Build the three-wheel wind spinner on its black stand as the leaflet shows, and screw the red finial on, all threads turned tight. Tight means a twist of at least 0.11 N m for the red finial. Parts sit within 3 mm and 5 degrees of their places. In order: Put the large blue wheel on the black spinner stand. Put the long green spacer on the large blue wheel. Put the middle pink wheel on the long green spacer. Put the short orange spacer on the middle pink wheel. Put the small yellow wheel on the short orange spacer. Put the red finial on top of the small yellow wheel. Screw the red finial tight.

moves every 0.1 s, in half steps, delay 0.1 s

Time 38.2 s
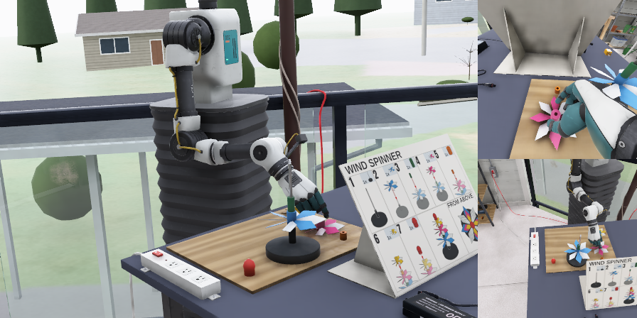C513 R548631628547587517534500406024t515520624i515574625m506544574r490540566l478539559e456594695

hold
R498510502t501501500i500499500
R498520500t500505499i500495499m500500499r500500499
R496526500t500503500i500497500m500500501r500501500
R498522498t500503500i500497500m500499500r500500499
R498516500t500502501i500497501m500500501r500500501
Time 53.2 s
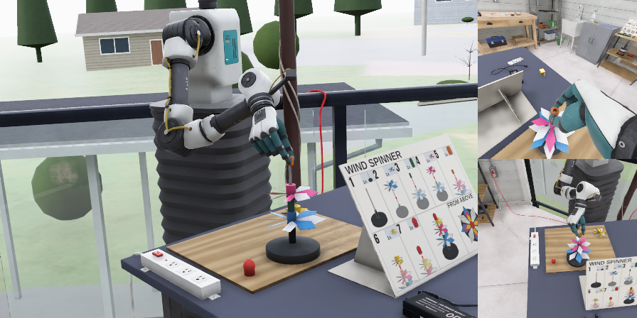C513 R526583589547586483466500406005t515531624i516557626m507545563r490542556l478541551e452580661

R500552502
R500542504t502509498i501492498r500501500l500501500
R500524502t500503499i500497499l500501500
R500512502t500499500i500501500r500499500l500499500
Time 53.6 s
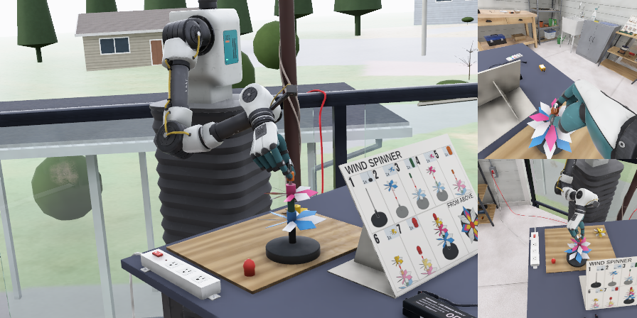C513 R526593589547586483466500406006t516531624i516558626m507545563r490542556l478541551e451583665

R502502502t500497500i500503500r500499500l500499500
Rt500495500i500505500
Rt499493500i499510499m500499505r500500503l501500502
Rt499497500i499507500m500499504r500499504l501499505
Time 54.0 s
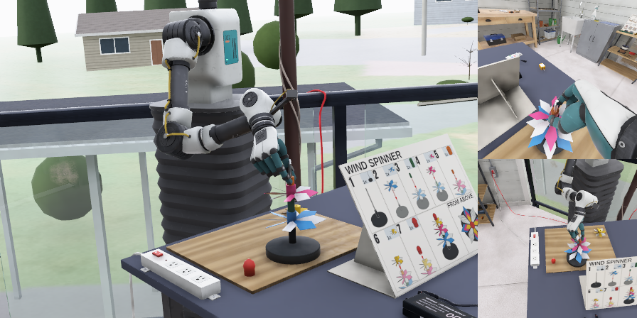C513 R526595589547586483465500406010t516527624i516561626m507545563r490542556l478541551e451584666

Rt500501500m499499508r500499507
R490490507t500502500l500499502
R473480514500498500500m500501504r500500504l500500502
R458472532498490498500i500500499m500500502r500500502
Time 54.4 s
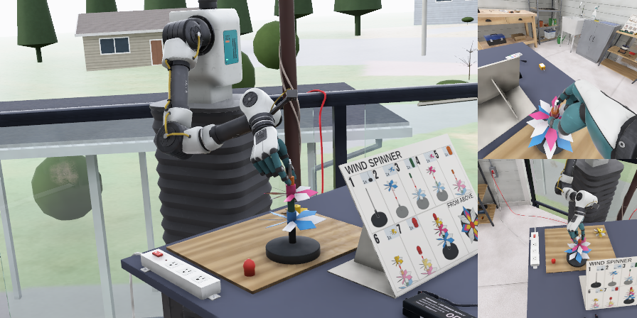C513 R525594589547586482465500406015t515525624i515568626m506543571r490540563l478540556e450583666

R451472561498480496500t500499500m500500502r500500502
R461482588500468496500i500501500m500500502l500500502
R482498605500462494500
R500514606500460494500t500498500i500502500m500500501
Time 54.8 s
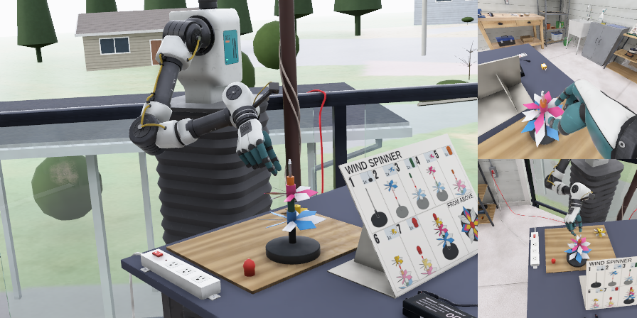C513 R517590599551585487477499403016t515525624i515568625m506543573r490540566l478540558e429576662

R514526599502458492500i500501500l501500501
R521534587502458492500i500501500
R522542579502458492500
R524544573502460494500t500499500i500501500
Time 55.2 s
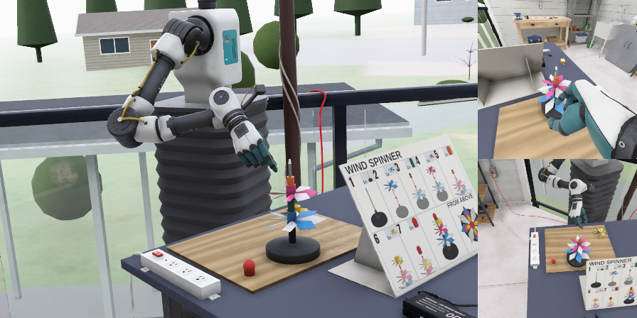C513 R518594619556583502504500400019t515523624i515570625m506543574r490540566l479540559e415572668

R526546571502458494500
R526546569502458494500t500499500i500502500
R526546567502460494500t500499500
R526546567504460494500t500498500
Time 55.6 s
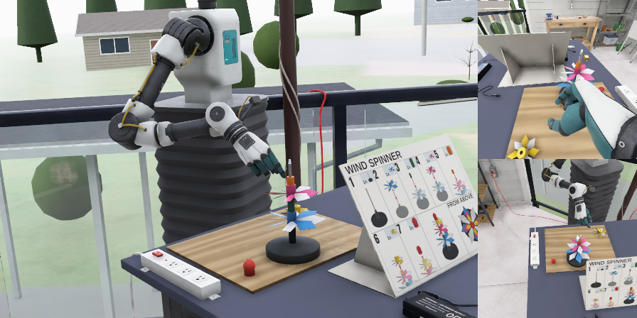C513 R522603634557580518531500405020t515522624i515571625m506543574r490540566l479540559e413577680

R526548569504458494500
R524552569504458494500i499501500
R524554571504460494500
R528560563504462496500t500499500i500501500
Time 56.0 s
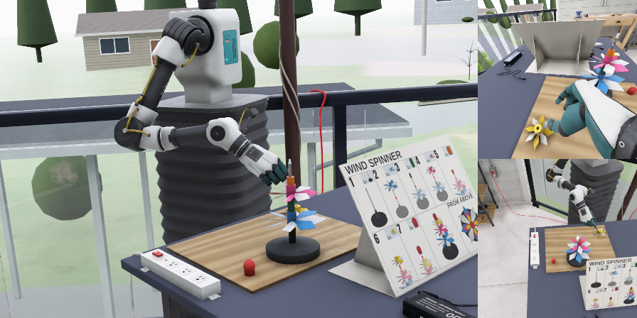C513 R526613648553578535556500417022t515521624i515573625m506543574r490540566l479540559e416582689

R533570552504464496500i500501500
R536568534504470498500
R531556514504480498500
R522536501
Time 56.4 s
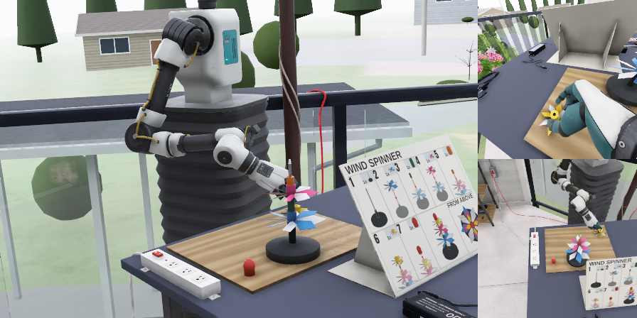C513 R531626659545575548574499432023t515520624i515574625m506543574r490540566l479540559e423587694

hold
R504502502
hold
R502498502
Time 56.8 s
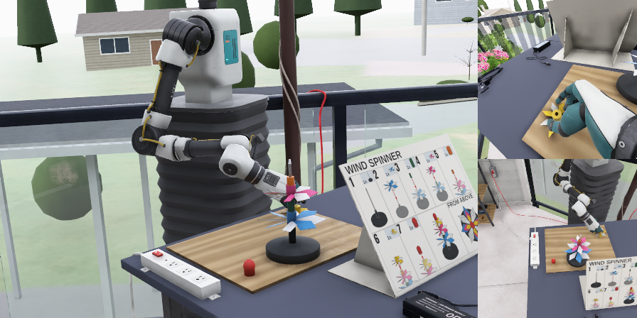C513 R534631659543574551576500435024t515520624i515574625m506543574r490540566l479540559e427588694

hold
hold
R502500498
R502500498
hold
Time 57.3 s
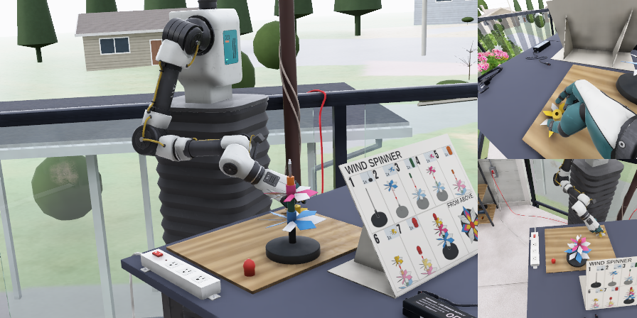C513 R534631659543574551576500435024t515520624i515574625m506543574r490540566l479540559e427588694

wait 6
R502498502
hold
hold
R502508502t500503500i500497500
R502520502t501508499i501492499m500500498r500500498l500500498
R502524500t500502500i500498500m499500500r500499500l500499500
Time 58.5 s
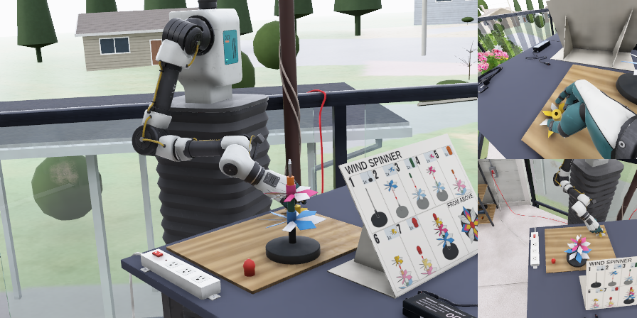C513 R534631658543574551576500435023t515521624i515573625m506543574r490540566l479540559e427588694

R502522498t500506499i500494499m500500499r500500499l500500499
R502514500t500502500i500497500m500500501r500500501l500500501
R502510500i500496500
Rt500502501i500497501
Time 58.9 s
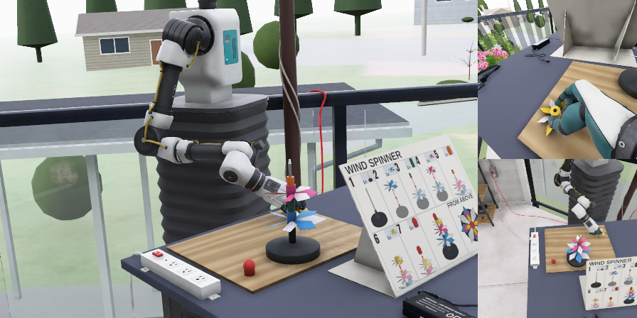C513 R534636658543574551576500435013t515527624i515567625m506543573r490540565l478539559e429589694

Ri500497501
Rt500503500i500495500
Rt500505500i500493500
Rt500503499i500496499
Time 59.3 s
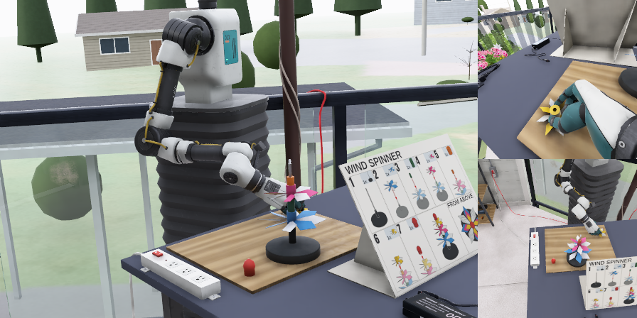C513 R534637658544574551576500435010t515528625i515564626m506543574r490540566l478539559e429589694

R500486502t500507498i501493497m500500499r500500499l501500499
R500468500t501512497i502489496m500500497r500500497l501500497
R503442490500498500500t501513496i502489496
R505420474500496500500m500500497r500500497l501500497
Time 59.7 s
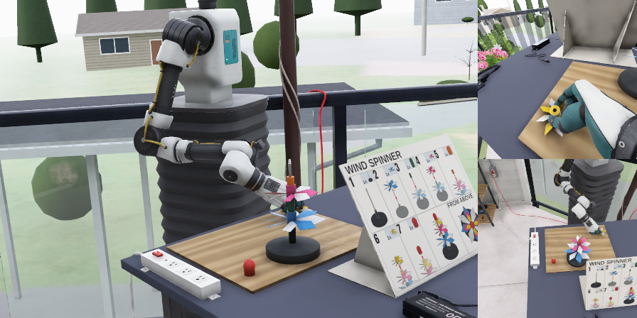C513 R534634658543574551576500435009t515529624i515562625m506543573r490540565l479539558e428588694

R506406456500496500500t501512497m500500497r500500497
R505404442500496500500m500500497l500500498
R506406434500496500500m500500497r500500497l500500498
R506406430500494500500
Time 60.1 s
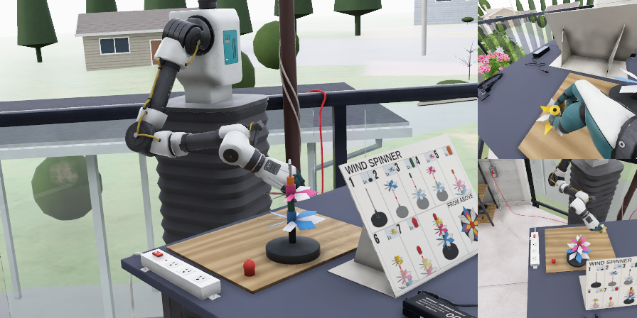C513 R534618650542574552578500437008t515529624i516562625m506544569r490540561l479540555e424583680

R506406430500494500500m500500497r500501497l500501498
R506408428500494500500
R506408426500494500500m500500497l500501498
R504408426500494500500m500501498r500501499
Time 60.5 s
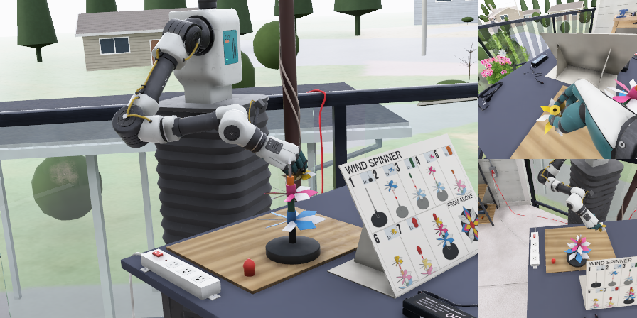C513 R535600636540574553580500440008t515529624i516562625m507544566r490540558l479540553e421567656

R502410424500494500500
R500414420500494500500
R495418416500492500500m500501499r499501499l500501499
R489426412500492500500
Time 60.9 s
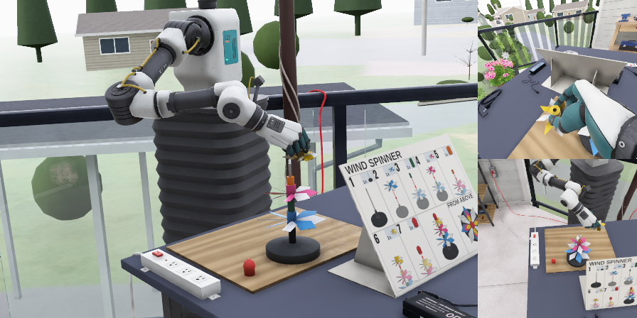C513 R535583621538574555583500444009t515530624i516562625m507545564r490541557l478541551e422548640

R481438405500492500500
R472454401500494500500
R469472406500494500500
R467492420
